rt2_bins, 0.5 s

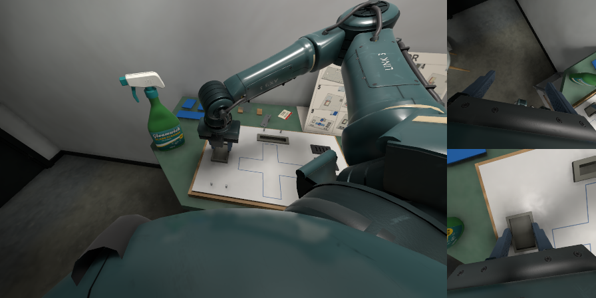R 384 -206 45, 19 -17 -97, -65 -76 1, 44. L 396 302 309, 46 7 -88, 14 -99 -1, 105. Base. Head -31 49. Camera 96 -40 418, 56 -34 -76, -52 -86 0

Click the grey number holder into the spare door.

0 128 128 124 128 128 128 169 128 128 128 128 128 128 12 128 128 128 128 128
